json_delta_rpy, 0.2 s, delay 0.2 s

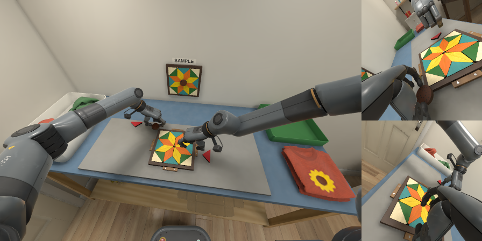R 460 -52 96, 0 -1 -100, 33 94 -1, 25, tips 17 18 108, 27 75 109, 6 44 74, -13 40 66. L 632 142 54, 0 0 -100, -6 100 0, 22, tips 17 -20 108, 26 -72 109, 6 -44 65, -13 -41 59. Base. Camera 130 0 631, 68 0 -73, -1 -100 0

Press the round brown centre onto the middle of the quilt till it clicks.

{"right": {"position": {"x": -2.5, "y": -52.5, "z": 14.7}, "rotation": {"roll": 0.3, "pitch": 0.1, "yaw": 0.0}}, "left": {"position": {"x": -29.3, "y": -27.5, "z": -0.5}, "grip": 0.08}}
